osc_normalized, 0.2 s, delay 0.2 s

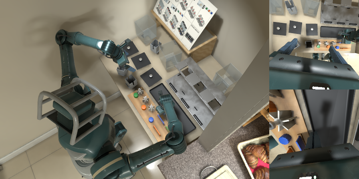R 467 -37 29, -1 0 -100, 100 0 -1, 2. L 410 242 325, 41 -7 -91, -18 -98 0, 110. Base. Camera 183 -412 1392, 14 41 -90, 85 -51 -11

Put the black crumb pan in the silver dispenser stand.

[0.207, -0.033, 0.038, 0.000, 0.000, 0.000, 0.94, 0.000, 0.000, 0.000, 0.000, 0.000, 0.000, -1.00, 0.000, 0.000, 0.000]
